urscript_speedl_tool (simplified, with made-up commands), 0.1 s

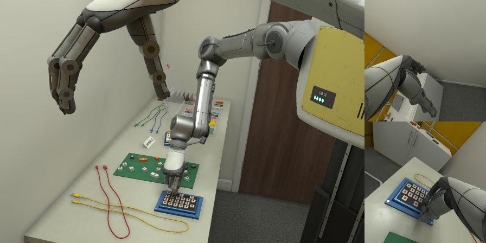R 24 656 906, 4 100 -1, -27 1 -96, 2, tips 18 38 122, 19 63 124, 7 49 68, -11 46 60. L -75 120 362, 0 100 0, 87 0 49, 104, tips 9 10 133, 25 -112 135, 6 -113 135, -11 -113 131. Base. Camera 697, 3 39 92, 100 -7 0

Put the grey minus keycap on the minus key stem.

right: speedl(in_tool([0.005, 0.005, 0.014, 0.00, 0.00, 0.00]), a=5)
right: rq_move(254)
right: set_thumb([0.000, 0.000, 0.000])
right: set_index([0.000, 0.000, 0.000])
right: set_middle([0.000, 0.000, 0.000])
right: set_ring([0.000, 0.000, 0.000])
left: speedl(in_tool([0.000, 0.000, 0.000, 0.00, 0.00, 0.00]), a=5)
left: rq_move(0)
left: set_thumb([0.000, 0.000, 0.000])
left: set_index([0.000, 0.000, 0.000])
left: set_middle([0.000, 0.000, 0.000])
left: set_ring([0.000, 0.000, 0.000])
set_base([0.000, 0.000, 0.00])
